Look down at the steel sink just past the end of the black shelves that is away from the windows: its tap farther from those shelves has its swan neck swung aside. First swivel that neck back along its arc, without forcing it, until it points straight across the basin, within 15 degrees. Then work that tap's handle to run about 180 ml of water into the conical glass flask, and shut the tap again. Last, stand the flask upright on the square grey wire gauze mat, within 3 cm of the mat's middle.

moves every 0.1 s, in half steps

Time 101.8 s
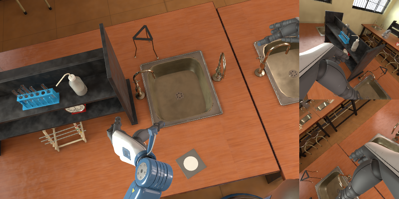C564 R600758443424561521553542573136t521485675i530648677m506649678r482650673l460647646e723725345 L465738342522566572598486483136t521515675i530352677m506351678r482350673l460353646e435745203

R501496496 L501498496
R501500496 L501502496
R501508496e497510508 L501508496e501512503
R502520497e497524508 L501520496e499524504
R501530498e497534505 L502532497e499536504
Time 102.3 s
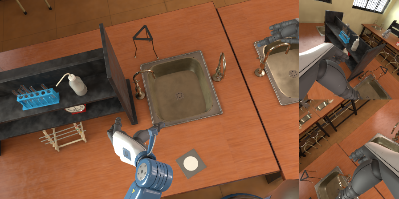C564 R600760443424561521553542573136t521485675i530648677m506649678r482650673l460647646e723727345 L465740341522566572598486483136t521515675i530352677m506351678r482350673l460353646e435748203

R499540497e497542505 L501542498e501544503
R501550496e497548505 L499550497e499552502
R501554496e498550506 L501554496e499556502
R501548496e498546506 L501550496e499552502
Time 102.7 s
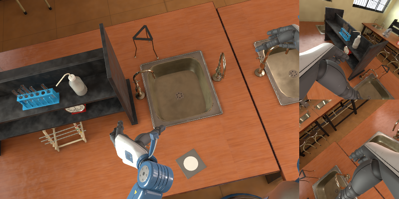C564 R600770443424561521553542573136t521484675i530648677m506649678r482650673l460647646e723736345 L465750342522566572598486483136t521515675i530352677m506351678r482350673l460353646e435757203

R501542496e498544506 L502544497e501548503
R502540497e497542505 L501540496e501544503
R502542497e496544507 L501542496e501546503
R499542497e497546508 L501544496e501548503
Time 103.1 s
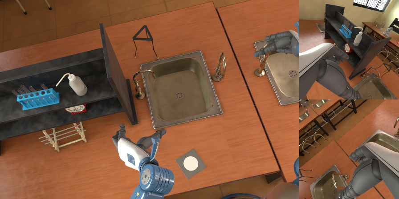C564 R600780443423561521553542573136t521484675i530648677m506649678r482650673l460647646e723745345 L465760342522566572598486483136t521515675i530352677m506351678r482350673l460353646e435767203

R499540497e497546508 L502542497e499546504
R499542497e498544506 L502542497e499546504
R502538497e497542505 L501538496e501544503
R502540497e497544505 L501540496e501546503
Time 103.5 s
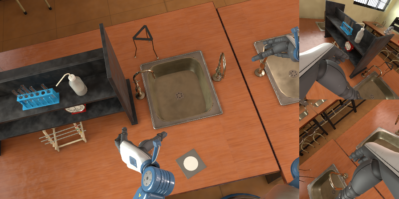C564 R600789443423561521553542573136t521484675i530648677m506649678r482650673l460647646e723754345 L465769342522566572598486483136t521515675i530352677m506351678r482350673l460353646e435776203

R501542496e498548506 L501544496e501548503
R501544496e497548508 L501544498e501548503
R499544497e498546506 L501544498e501548503
R501544498e497546505 L501544496e501548503
